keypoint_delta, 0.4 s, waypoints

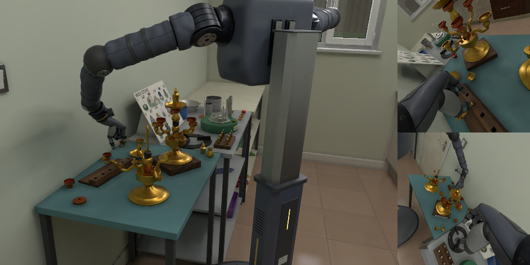R 182 167 1543, 0 100 0, -96 0 -28, 25, tips 15 19 124, 15 74 125, 6 44 74, -10 40 66, -21 40 59. L -330 524 1309, -1 100 -6, -66 -5 -75, 9, tips 15 -29 124, 15 -64 125, 7 -43 74, -10 -40 66, -22 -39 60. Base. Camera 656, 1 33 94, 100 -3 0

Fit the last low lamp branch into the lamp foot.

R500500500495500499504500501t500500500i500500500m500500499r500500500l500500500 L462549525508499490499499507t500500500i500500500m500500500r500500500l500500500
